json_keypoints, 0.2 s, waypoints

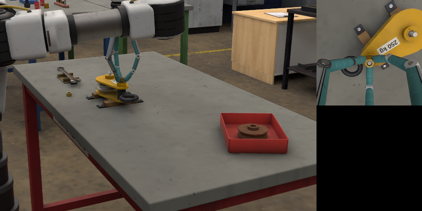R 429 130 93, 0 0 -100, 83 56 0, 14, tips 0 -13 200, 12 7 200, -11 7 201. Base. Camera 35 -1388 516, 31 90 -31, 95 -32 1
{"arm": {"points": [429.6, 129.5, 212.6, 415.6, 120.4, 92.6, 443.4, 139.1, 92.6], "thumb": [0.0, -13.0, 200.0], "index": [12.0, 6.7, 200.4], "middle": [-10.9, 6.9, 200.6]}, "base": [0.0, 0.0, 0.000]}

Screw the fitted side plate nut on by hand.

{"arm": {"points": [429.9, 129.9, 211.9, 419.7, 130.5, 91.9, 439.7, 130.1, 91.8], "thumb": [0.0, 5.0, 191.9], "index": [-12.6, -7.0, 187.8], "middle": [12.7, -8.1, 188.1]}}
